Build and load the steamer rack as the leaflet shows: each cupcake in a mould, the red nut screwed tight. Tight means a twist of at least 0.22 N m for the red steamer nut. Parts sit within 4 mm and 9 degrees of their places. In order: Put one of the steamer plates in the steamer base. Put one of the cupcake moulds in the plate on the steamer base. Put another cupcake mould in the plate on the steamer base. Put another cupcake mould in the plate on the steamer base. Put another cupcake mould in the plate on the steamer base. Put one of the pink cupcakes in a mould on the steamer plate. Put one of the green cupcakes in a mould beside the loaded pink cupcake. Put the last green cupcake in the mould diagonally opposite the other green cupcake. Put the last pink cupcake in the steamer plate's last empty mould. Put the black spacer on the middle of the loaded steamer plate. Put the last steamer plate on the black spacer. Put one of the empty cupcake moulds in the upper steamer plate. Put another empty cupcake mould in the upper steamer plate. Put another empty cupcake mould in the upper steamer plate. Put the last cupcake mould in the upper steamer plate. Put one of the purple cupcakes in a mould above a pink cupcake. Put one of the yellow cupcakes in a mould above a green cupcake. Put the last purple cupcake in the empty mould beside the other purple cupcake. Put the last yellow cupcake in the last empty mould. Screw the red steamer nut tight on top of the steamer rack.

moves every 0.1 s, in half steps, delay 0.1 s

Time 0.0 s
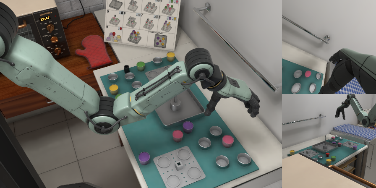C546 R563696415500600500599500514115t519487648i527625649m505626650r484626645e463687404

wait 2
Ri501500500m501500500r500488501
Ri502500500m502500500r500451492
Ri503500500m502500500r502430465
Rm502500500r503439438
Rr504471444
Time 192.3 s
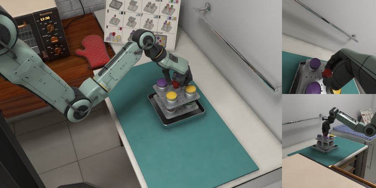C546 R526726480500600501597500477028t519531648i531578650m508578650r486552567e434695428

R501500502498576501500
R501500502498582501500
R501500502498578501500t502506499i500498499m500498499
R501498502497558502500t501501500i500499500m500499500
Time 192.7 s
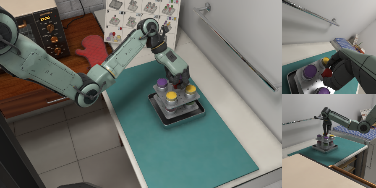C546 R526726480501600501567500426028t518531648i531578650m508578650r486552567e442688439

R501498502497536502500t501500500i500501500m500501500
R501498502498516501500t501499500
R501498502500496503500t501501500
R500502500500466503500t501500500
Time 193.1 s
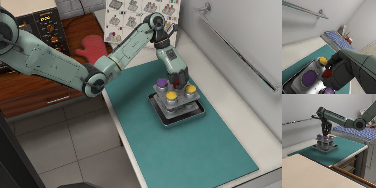C546 R526725480501600500555500416031t518529649i531579650m508580650r486552567e446684443

R500502500498438501500t500498500i500503500m500502500
R499500498500424500500t500494500i500508500m500508500r500499503
R499500498500420500500t500494500i500507500m500509500r500497507
R499500498500422500500t501498500m500505500r500497508
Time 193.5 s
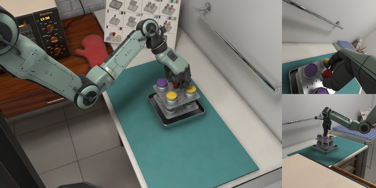C546 R526725480500600500587500451039t519526649i531584650m508584650r486551569e439690435

R499500498502424499500t501501500r500498508
R499502498502428499500m500499500r500500506
R500502500500430500500m500499500
R500500500501432502500r500500502
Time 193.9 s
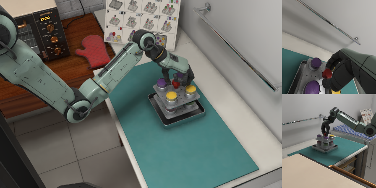C546 R526725480500600499599500513042t519526649i531586650m508587650r486549579e432696423

R500502500501432502500
R502502499503432500500
R500500497503434500500
R500500500501434502500
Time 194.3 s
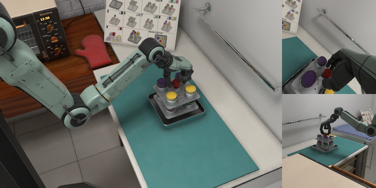C546 R526725480501600500579500561042t519526649i531586650m508587650r486548580e434697418

R500500500501432502500
R502500499501430502500
R502502499501430502500
R500500500500428503500
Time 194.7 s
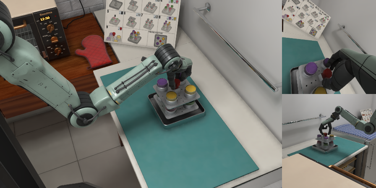C546 R526726480501600500537500593042t519526649i531586650m508587650r486548580e443693418

R500500500500422503500
R500500500501418502500
R502500499500416503500
R500498500498416501500i500499500
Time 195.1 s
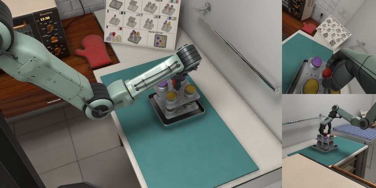C546 R526726480501600500485500599042t519526649i531586650m508587650r486548580e455688421

R500496500500428503500t500504500i500496500m500496500
R498498501500450503500t500507500i500492500m500493500
R499498498498474501500t500510500i500490500m500490500
R499500498t500511500i500489500m500489500
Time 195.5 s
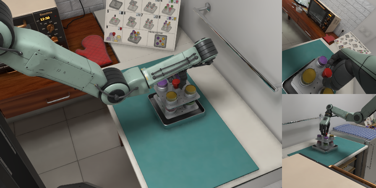C546 R526726480501600500440500580030t519531649i531580650m508580650r486548580e469676427

R500500500500516500500t500502499i499498499m500500499
R499500498500546500500t501509497i499496498m500498498r500500497
R500502497500568500500t502516495i498493497m499496497r500500496
R500500500500580500500t503518495m499493497
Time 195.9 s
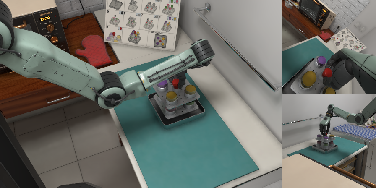C546 R526726480500600499460501592029t519532649i531579650m508579650r486548578e465680425

R500500500502584499500i499490498m500492498r500500496
R498500501502582499500t502515497m500493498
R498498501502578499500r500500497
R500500500500574500500t502513497i498493498m500495498r500501497
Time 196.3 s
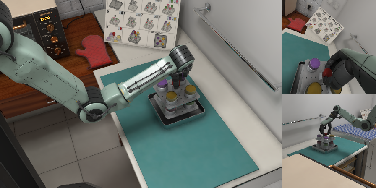C546 R526726480500600500522500597027t519532649i531578650m508578650r486548574e449690419

R500500500500572500500t503510498i499494499m500497499r500501497
R498500501499568498500t502508498i499496498m500498499r500501497
R500500503499566498500t502506499i499496499r500501497
R500500503499566498500t502505499m500499500r500502499
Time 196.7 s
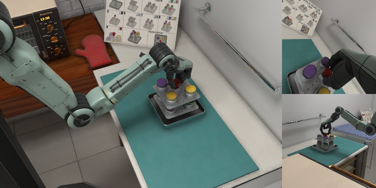C546 R526726480499600500570500571028t519532649i531579650m508579650r486550570e437696418

R500500503499566498500t502506499r500501500
R501500502499566498500t502508498m500498499
R501500502499568498500
R501500502499568498500t503507499
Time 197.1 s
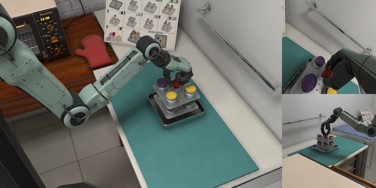C546 R526726480500600501598500521029t519531649i531579650m508578649r486551569e432697421

R501498502499570498500t503509498r500500499
R501500502498572501500t503512497i499494498m500497499r500501499
R501500502498574501500
R501498502498576501500r500501499
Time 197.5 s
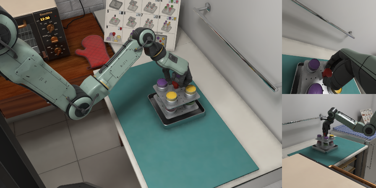C546 R526726480500600501596500473028t519531648i531578650m508578649r486551568e434695427

R502498503498580501500t503514497m500496499
R502498503498580501500t502511498i499495499m500497499
R501498502497562502500t501504500i500498500m500499500
R501498502497540502500t501500500i500501500m500501500r500500501
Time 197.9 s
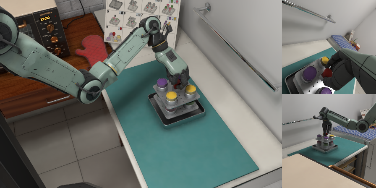C546 R526726480501600501562500421028t518531649i531579650m508578649r486552568e444686441

R501498502498520501500t501499500
R501498502498502501500t502501500i500499500m500499500
R500500500498472501500i500499500
R500500500498444501500t501499500i500502500m500501500
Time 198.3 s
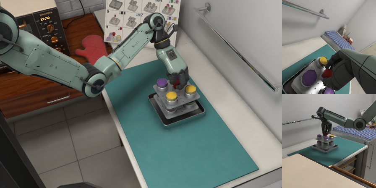C546 R526726480500600500562500422030t519530649i531579650m508579650r486552569e444686442

R499500498500428500500t500495499i500506499m500505499
R499502498500420500500t500494500i500507500m500508500r500498505
R499502498500418500500t500496500r500497507
R500500500500424500500t501500500m500503500r500497508
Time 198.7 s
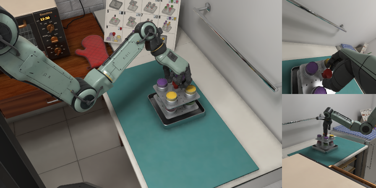C546 R526726480500600499595500469042t519525649i531585650m508586650r486550573e435694430

R500500500501428502500t500501500r500499506
R500500500503430500500m500499500
R500502497502430499500t500501500r500500502
R499502498500432500500
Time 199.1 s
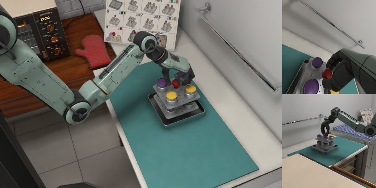C546 R526725480500600499599500517042t519525649i531586650m508586649r486549579e432696423

R500500500501432502500
R500500500501432502500r500500501
R502500499503434500500
R502500499501434502500
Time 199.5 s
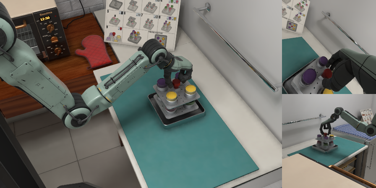C546 R526726480500600499577500564041t519526649i531586650m508586650r486549580e434697419

R502500499501430502500
R500502500501428502500
R500502500501428502500
R502500499500424503500
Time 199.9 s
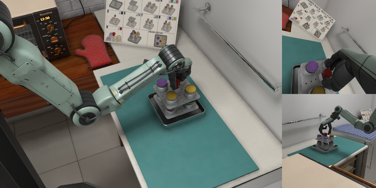C546 R526726480501600500533500594041t519526649i531586650m508586650r486549580e443694418

R500498497500420503500
R500498500500416503500
R500500500500416503500
R500498500500426503500t500503500i500497500m500497500
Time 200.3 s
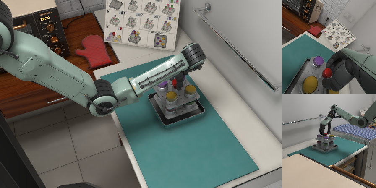C546 R526726480501600500464500593041t519526649i531586650m508586650r486549580e462682424

R500496500500446503500t500506500i500493500m500494500
R498498501500468500500t500509500i500490500m500491500
R499500498500488500500t500511500i500489500m500490500
Rt500501500i500498500m500499500
